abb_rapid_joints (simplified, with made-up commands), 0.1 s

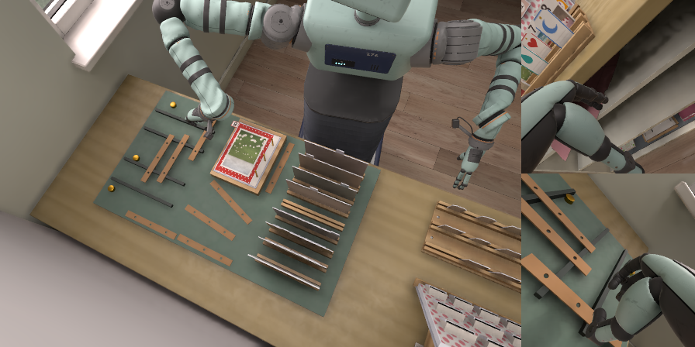R joints 83 105 -84 134 -151 122 -71, 364 -443 834, 0 0 -100, -18 -98 0, 18, tips 14 18 91, 14 61 91, 5 37 62. L joints -35 43 22 143 58 -66 35, 287 383 721, -1 0 -100, -100 0 1, 81, tips 13 10 103, 18 -89 104, 3 -90 105. Torso joints 141. Base. Camera 839 -5 1832, -34 -19 -92, -26 96 -10
T_ROB_R: MoveAbsJ [82.7,105.4,-84.2,134.4,-151.3,122.0,-70.8], v10, fine, tool0;
T_ROB_R: g_MoveTo 18.4;
T_ROB_R: Set_thumb [13.8,17.7,90.5];
T_ROB_R: Set_index [14.2,60.9,91.4];
T_ROB_R: Set_middle [5.3,36.6,61.5];
T_ROB_L: MoveAbsJ [-34.5,43.3,21.8,142.5,57.8,-66.2,35.0], v10, fine, tool0;
T_ROB_L: g_MoveTo 80.6;
T_ROB_L: Set_thumb [12.7,10.3,103.3];
T_ROB_L: Set_index [17.8,-89.0,104.3];
T_ROB_L: Set_middle [3.4,-89.5,105.2];
Set_torso [141.1];
Set_base [0.0,0.0,0.0];

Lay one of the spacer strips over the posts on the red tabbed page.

T_ROB_R: MoveAbsJ [82.7,105.4,-84.2,134.3,-151.2,121.9,-70.8], v10, fine, tool0;
T_ROB_R: g_MoveTo 18.9;
T_ROB_R: Set_thumb [13.9,17.1,90.6];
T_ROB_R: Set_index [13.6,59.5,90.9];
T_ROB_R: Set_middle [5.3,36.6,62.5];
Set_base [0.1,0.0,0.0];
